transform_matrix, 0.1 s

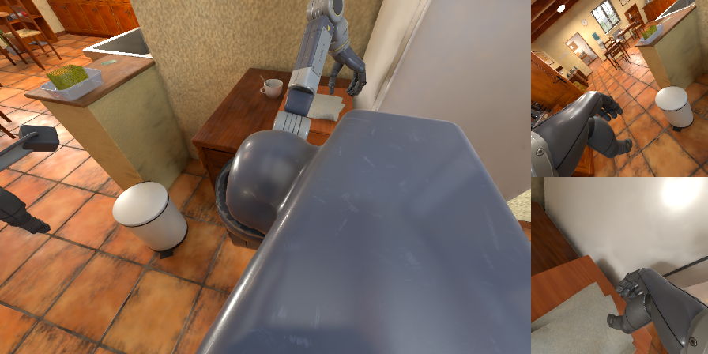R -19 -764 156, 2 1 -100, -94 -35 -2, 44, tips 15 17 125, 21 76 125, 4 76 125, -12 77 121, -28 79 109. L 471 -126 182, 20 -9 -98, -96 20 -22, 50, tips 15 -15 124, 21 -79 126, 4 -80 125, -12 -80 122, -28 -82 110. Camera 53 -77 470, 17 -62 -76, -96 -27 0
right matrix: 0.353 -0.936 0.019 -0.019 -0.936 -0.353 0.009 -0.764 -0.002 -0.021 -1.000 0.156; gripper: 0.044; thumb: 0.015 0.017 0.125; index: 0.021 0.076 0.125; middle: 0.004 0.076 0.125; ring: -0.012 0.077 0.121; little: -0.028 0.079 0.109
left matrix: -0.216 -0.955 0.202 0.471 -0.975 0.203 -0.086 -0.126 0.041 -0.215 -0.976 0.182; gripper: 0.050; thumb: 0.015 -0.015 0.124; index: 0.021 -0.079 0.126; middle: 0.004 -0.080 0.125; ring: -0.012 -0.080 0.122; little: -0.028 -0.082 0.110

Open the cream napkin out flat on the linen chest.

right matrix: 0.450 -0.893 0.027 -0.012 -0.893 -0.449 0.017 -0.760 -0.003 -0.032 -0.999 0.143; ring: -0.013 0.077 0.121
left matrix: -0.216 -0.955 0.202 0.471 -0.975 0.203 -0.086 -0.126 0.041 -0.216 -0.976 0.182; index: 0.021 -0.080 0.126; middle: 0.004 -0.079 0.125
